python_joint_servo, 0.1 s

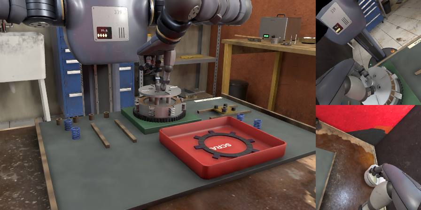R joints 108 70 -70 118 -103 106 -117, 461 -346 297, 0 0 -100, 92 -39 0, 96, tips 15 -12 123, 21 106 124, 4 106 125, -13 107 122, -28 104 102. L joints 91 16 -90 77 127 -105 -108, 449 40 106, -3 0 -100, 99 10 -3, 7, tips 16 -32 124, 16 -63 126, 7 -45 63, -10 -43 56, -22 -42 51. Torso joints 528. Camera 1061 -232 268, -87 38 -31, 40 92 2
right.servo_j([1.883, 1.224, -1.219, 2.056, -1.792, 1.849, -2.040])
right.gripper.move(0.096)
right.move_thumb(0.015, -0.012, 0.123)
right.move_index(0.021, 0.106, 0.124)
right.move_middle(0.004, 0.106, 0.125)
right.move_ring(-0.013, 0.107, 0.122)
right.move_little(-0.028, 0.104, 0.102)
left.servo_j([1.585, 0.284, -1.563, 1.351, 2.218, -1.830, -1.887])
left.gripper.move(0.007)
left.move_thumb(0.016, -0.032, 0.124)
left.move_index(0.016, -0.063, 0.126)
left.move_middle(0.007, -0.045, 0.063)
left.move_ring(-0.010, -0.043, 0.056)
left.move_little(-0.022, -0.042, 0.051)
torso.move(0.528)

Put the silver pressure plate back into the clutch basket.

left.servo_j([1.568, 0.287, -1.566, 1.355, 2.202, -1.820, -1.893])
left.gripper.move(0.000)
left.move_thumb(0.018, -0.050, 0.118)
left.move_index(0.019, -0.046, 0.120)
left.move_middle(0.006, -0.045, 0.063)
left.move_ring(-0.010, -0.044, 0.056)
left.move_little(-0.021, -0.041, 0.052)
